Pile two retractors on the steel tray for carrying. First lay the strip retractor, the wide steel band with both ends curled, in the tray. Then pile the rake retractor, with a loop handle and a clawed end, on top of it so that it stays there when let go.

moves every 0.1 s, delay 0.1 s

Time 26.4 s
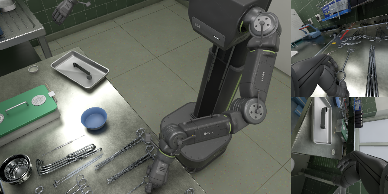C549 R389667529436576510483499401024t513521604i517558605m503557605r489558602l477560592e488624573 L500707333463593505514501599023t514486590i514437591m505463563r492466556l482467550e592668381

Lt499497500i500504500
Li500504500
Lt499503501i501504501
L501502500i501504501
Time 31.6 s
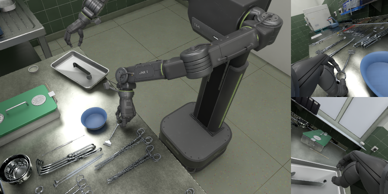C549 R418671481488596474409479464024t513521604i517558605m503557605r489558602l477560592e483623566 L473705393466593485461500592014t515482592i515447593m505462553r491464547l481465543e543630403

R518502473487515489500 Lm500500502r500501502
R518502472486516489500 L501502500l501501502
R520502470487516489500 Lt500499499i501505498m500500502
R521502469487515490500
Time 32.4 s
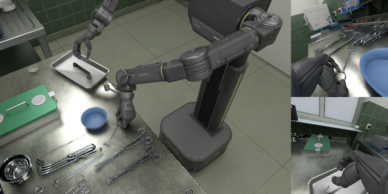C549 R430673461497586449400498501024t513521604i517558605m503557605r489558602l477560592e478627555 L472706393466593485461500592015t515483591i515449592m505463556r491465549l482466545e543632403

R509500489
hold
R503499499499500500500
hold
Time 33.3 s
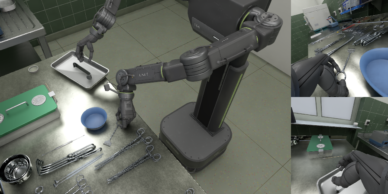C549 R432673458498584447400500504024t513521604i517558605m503557605r489558602l477560592e477628553 L472706393466593485461500592015t515483591i515449592m505463556r491465550l482466545e543632403

Lt500502500i500498500r500500499
Lt500503500i500497500
Lt499505500i499493500m500500502r500500501l500500501
Lt499509502i498486499m500501504r500500503l500501503
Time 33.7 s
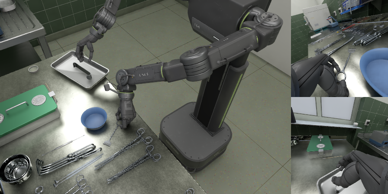C549 R432673458498584447400500504024t513521604i517558605m503557605r489558602l477560592e477628553 L472706393466593485461500592020t514487591i515445593m505463556r491465549l482466545e543632403

Lt498508503i498487499m500500504
Lt499507503m500501504r500500503l500501503
Lt498505502m500500503l501501502
L501500500t497505502r500500502l500500501
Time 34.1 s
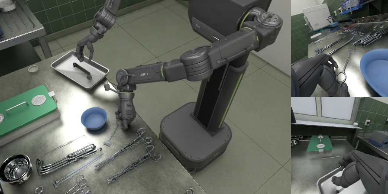C549 R432673458498584447400500504024t513521604i517558605m503557605r489558602l477560592e477628553 L473706393465593485461500592031t514492593i513433592m505463561r491465553l482467548e543632403

L501495500t497505502l501500501
L501487501l500500501e498488501
L501477500r500501501e497478501
L502469500t500498498e498470500
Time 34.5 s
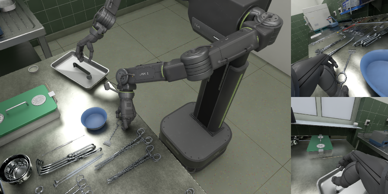C549 R432673458498584447400500504024t513521604i517558605m503557605r489558602l477560592e477628553 L472704393465593485461500592036t512497595i513432592m505463562r491465554l482467550e543628403

Re499500497 L502468500t501495497e499472500
L502473500t501494496r500500501e498478502
L502483500t501495497
hold
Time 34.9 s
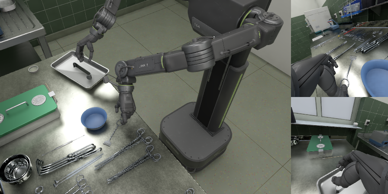C549 R432673458498584447400500504024t513521604i517558605m503557605r489558602l477560592e477628553 L472694393465593485461500592031t513491592i513432592m505463562r491466555l482467550e543619402

hold
hold
hold
Rt500496501i500505501m500496498r500499500
Rt499486502i498516502m501486487r501489494l501496499
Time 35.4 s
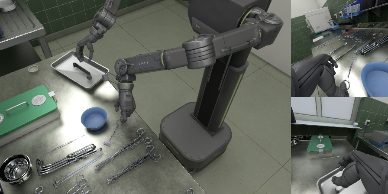C549 R432673458498584447400500504026t513519605i517561606m503555604r489557602l477560592e477628553 L473693393466593485461500592029t513489591i513432592m505463562r491466556l482467550e543618402

Rt500476501i497525500m501479471r502476477l504481489
Rt500474498i496525497m501484463r502478464l506472471
Rt500481496m501493475r501488463l504480463
Rm501500486r500499479l501492470
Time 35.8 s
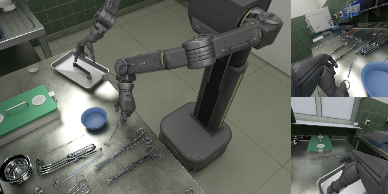C549 R432673458498584447400500504057t513492604i513588604m505536567r491533562l482532559e477628553 L473693393466593485461500592029t513489591i513432592m505463562r491466556l482467550e543619402

Rt500496499m500501494r500500492l500500488
Rr500500498
Rm500500499r500500498l501500498
R503500497t500509500i499496501r500500497l500501498 L503498498
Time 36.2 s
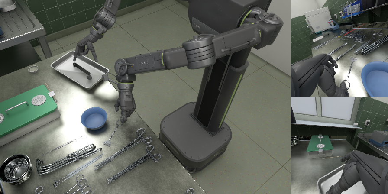C549 R432673458498584447400500504061t513489603i513589604m505537562r491533558l482532552e477628553 L473693393466593485461500592029t513489591i513432592m505463562r491466556l482467550e543619402

R507501492500501500500t500512497i500491500 L509496494500501501500
R514503483500502500500t500512494i500490497 L517493487
R521506472500504500500t500511488i500488489e492504474 L527490478499502502500
R528508463501505500500t500511489i500489487e490505463 L537487470499504503500
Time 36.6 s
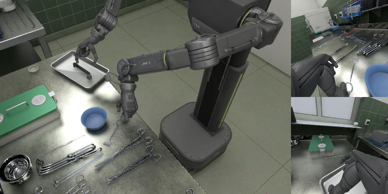C549 R435674453497584446400500506039t513504598i513576601m505537563r491533556l482533551e476629549 L477691390464592485462500593029t513489591i513432592m505463562r491466556l482467550e547615397

R531510457501507500500t500504494i500491491e490508454 L545483464499505504500
R533511454501508500500t500503497i500497496e492511448 L550481461499506505500
R534511453500509500500i500501500e495512444 L552480459499507505500
R535512453500509500500t500505499i500497499m500500498r500501498l500500498e498508441 L553481459499507506500
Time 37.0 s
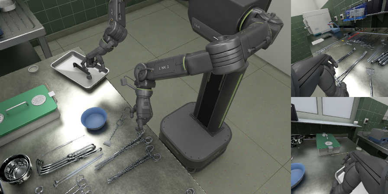C549 R445678438492585448401500515029t513510591i513568592m505537563r491533556l482533551e473632533 L492685377458590487469500595029t513489591i513432592m505463562r491466556l482467550e562605382

R535511453500509500500t500502500i500498500m500500499r500501500l500500499e501498436 L553481460499508506500e568490461
R535511453500509501500t500502500i500497499e505488432 L553481460499508506500e580505460
R535511453500509501500t500499500i500501500m500500501r500500501e510481430 L553481460498508506500e589519463
R534511453500509500500i500501500l501500501e516478428 L553481459498507506500e591524472
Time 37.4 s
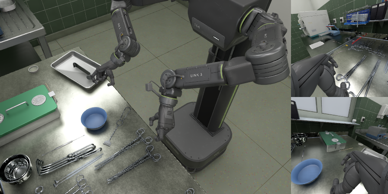C549 R457682422486585449403500526026t513513591i513566591m505537562r491534556l482533549e474630511 L510678363450586490478499598029t513489591i513432592m505463562r491466556l482467550e589605368

R534511453500509500500e522478428 L552481459498507506500e593529482
R533510454500509500500e528485430 L552480459498507506500e592529493
R532511455500508500500e534496436 L551480459498507506500e589530503
R530515459500507500500e535507445 L551481461498507506500
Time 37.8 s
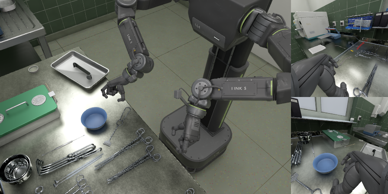C549 R468687405481585451407500536027t513512591i513567591m505537562r491534556l482533550e483624487 L527672348443582493487499599029t513489591i513432592m505463562r491466556l482467550e621614364

R526524465500505500500 L547482464498506505500
R520530474e528530469 L540485470499504504500
R512530486e519534482 L530488477499503502500
R505524495e510529495 L520491485
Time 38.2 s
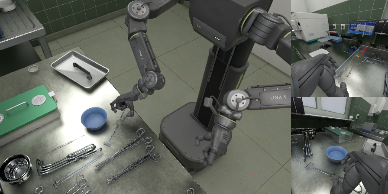C549 R476697394479585452409500541027t513512591i513567591m505537562r491534556l482533550e493632474 L543666336439579496494500600029t513489591i513432592m505463562r491466556l482467550e641620370

R501514500 L510495493499501501500
L504497498
hold
hold
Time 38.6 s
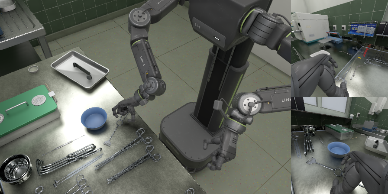C549 R476699393479585452408500540027t513512591i513567591m505537562r491534556l482533550e494636474 L544665334438579496494500600029t513489591i513432592m505463562r491466556l482467550e645622371

hold
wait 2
R499500503 L499498503
R498500504500501500500 L499498504
hold
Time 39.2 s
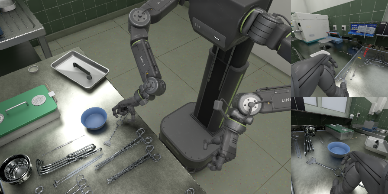C549 R475699394479585452409500540027t513512591i513567591m505537562r491534556l482533550e493636475 L544665335438579496494500600029t513489591i513432592m505463562r491466556l482467550e644621371

hold
L500499502
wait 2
R497504501499499500500
R494509501e501511502
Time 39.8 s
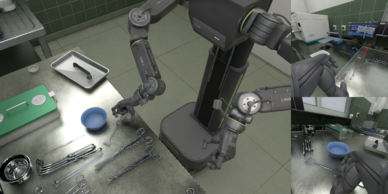C549 R475700394479585452409500541027t513512591i513567591m505537562r491534556l482533550e493636475 L544665335438579496494500600029t513489591i513432592m505463562r491466556l482467550e644621371

R491514501e503519502
R492516501500499500500e504522503
R494515501e505521502 L500499501
R497513502e505517502
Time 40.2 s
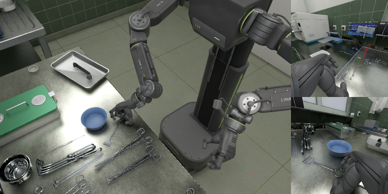C549 R472706394479585452408500540027t513512591i513567591m505537562r491534556l482533550e494643476 L544665335438579496494500600029t513489591i513432592m505463562r491466556l482467550e644622371

R499507502
hold
hold
R500504501
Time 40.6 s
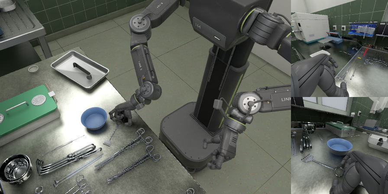C549 R472706394479585452408500539027t514512591i514567591m505537562r492534556l482532550e495645476 L544665335438579496494501600029t513489591i513432592m505463562r491466556l482467550e644621371

Rl499499500
hold
Rt499503500i500497501
Rt500505500i500495501
hold
Ri500495500l501501500
Rt499502500i500495500
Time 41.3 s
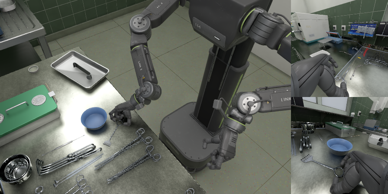C549 R472706394479585452408500540021t515516590i514562591m505537562r491534556l482532550e495645476 L544665335438579496494500600029t513489591i513432592m505463562r491466556l482467550e644621371

hold
R501503501499500500500t498497500i500496501
Ri500496501
Ri500496500
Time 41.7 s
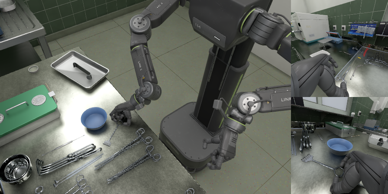C549 R472706394479585452408500539019t514515590i514557591m505537562r492534556l483533550e495645476 L544665335438579496494500600029t513489591i513432592m505463562r491466556l482467550e644621371

Ri501495500
Rt499500500i500499500
Rt499503500i500497499m500500498r500500498l500500498
Rm500500497
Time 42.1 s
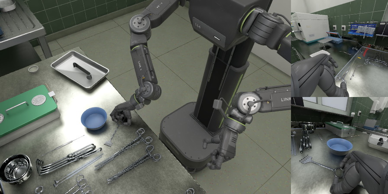C549 R472706394479585451408500539017t515515590i515555591m505537562r492534555l483533549e495645476 L544665335438579496494500600029t513489591i513432592m505463562r491466556l482467550e644621371

Rt499504500i500497499r500500497l500500498
R500502501t499504500i500496499m500500497l500500498
R500499502t499504500r500500498
R499495502i501496499m500500497r500500498l500500498
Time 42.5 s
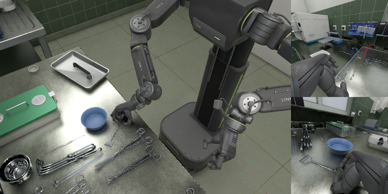C549 R472706394479585451408500539014t515519591i515554591m505537558r492534552l482533547e495645476 L544665335438579496494500600029t513489591i513432592m505463562r491466556l482467550e644621371

R499490501r500500498
R500484501t499501498m500500497r500500498l500501498
R501475502t499501498m500500499r500501498e494483499
R501468502t499500499i500497499r500501499l500501500e493474497
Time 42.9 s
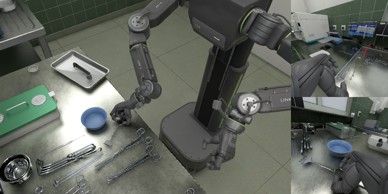C549 R472702394479585451408500540014t515519591i515554592m505537555r492534550l482534545e493642477 L544665335438579496494500600029t513489591i513432592m505463562r491466556l482467550e644621371

R501468502m500500501r500501500l500500501e493469498
R500474501e496472497
R500484501t500503499i500495498
R500491501i501495498
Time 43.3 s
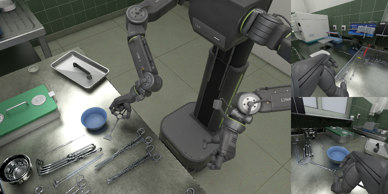C549 R472693394479585451408500540014t514518591i515554592m505537556r492535550l482534546e491633477 L544665335438579496494500600029t513489591i513432592m505463562r491466556l482467550e644622371

Rt501504499m500500499r500500499l500500499
Rt500504498i501494498
hold
R500499503m500501499r500501499
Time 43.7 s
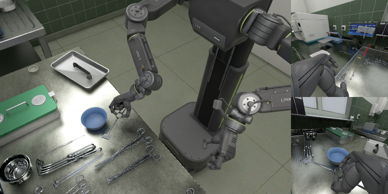C549 R472692394479585451408500540013t515520592i514554592m505537555r492535549l482534545e491632477 L544665335438579496494500600029t513489591i513432592m505463562r491466556l482467550e644622371

R497497508500498500500
R494494516500496500500
R488491527500493500500
R484489536500491500500e473485538
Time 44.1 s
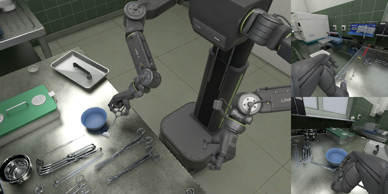C549 R470691398481585450407500536013t515520591i514554593m505538554r492536549l482534545e487631481 L544665335438579496494500600029t513489591i513432592m505463562r491466556l482467550e644622371

R480487542500489500500e471482546
R479487543500487500500e473482551
R478487544500485500500e475484557
R478487544500484500500e480486559
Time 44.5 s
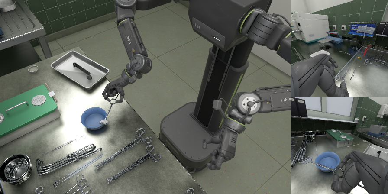C549 R462686414489585448402500519013t515520591i514554593m505538554r492536549l482534545e477625499 L544665335438579496494500600029t513489591i513432592m505463562r491466556l482467550e644622371

R478489544500483500500e484488560
R477489543500483499500e489486558
R477491542500483499500
R476491541500483500500
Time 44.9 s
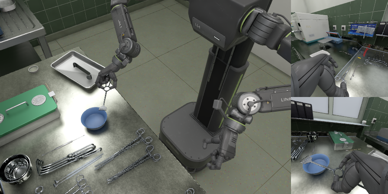C549 R456683426499585447400500501013t515520591i514554593m505538554r492536549l482534545e472620520 L544665335438579496494500600029t513489591i513432592m505463562r491466556l482467550e644622371

R476492540500483500500
R475493540500482500500
R475494539500482500500e506489545
R474496539500482500500
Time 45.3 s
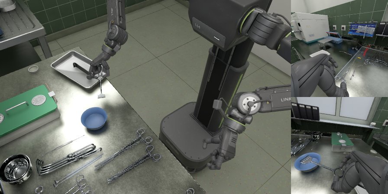C549 R447681441512585448403500477013t515520591i514554593m505538554r492536549l482534545e473618538 L544665335438579496494500600029t513489591i513432592m505463562r491466556l482467550e644622371

R473498539500483500500e507493531
R472499538500483499500e507495527
R470501537500483500500e506498521
R469503536500484500500e504507516
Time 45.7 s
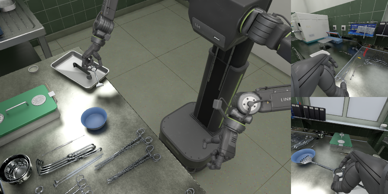C549 R437681454523585452409501458013t515520591i514554593m505538554r492536549l482534545e476615548 L544665335438579496494501600029t513489591i513432592m505463562r491466556l482467550e644622371

R467505534500484501500e503518513
R467506534500485501500
R467507534499485501500
R468508534499485500500
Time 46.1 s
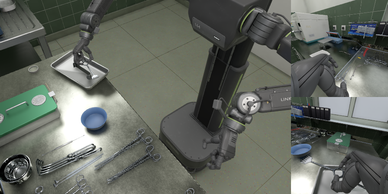C549 R427683465529585456417501445013t515520591i514554593m505538554r492536549l482534545e477623553 L544665335438579496494500600029t513489591i513432592m505463562r491466556l482467550e644621371

R470511533499487500500
R472514530499489500500
R480517523499493501500
R488519514500496501500
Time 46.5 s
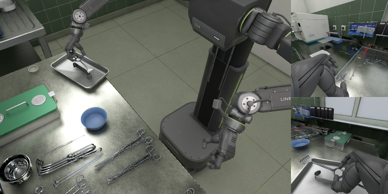C549 R416689476536584460425500433013t515520591i514554593m505538554r492536549l482534545e477632550 L544665335438579496494501600029t513489591i513432592m505463562r491466556l482467550e644621371

R495514507
R499507503
Rt498501499i501494497
Rt498500499i501495497m500499501r500499501
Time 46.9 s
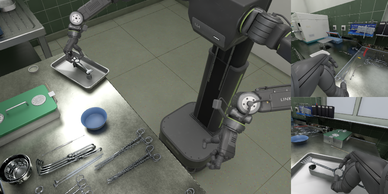C549 R415691477536585461426500433013t515520591i514554593m505538554r492536549l482534545e476634549 L544665335438579496494501600029t513489591i513432592m505463562r491466556l482467550e644621371

Rm500499502l501500501
hold
Rt500502498r500500501
R501499500
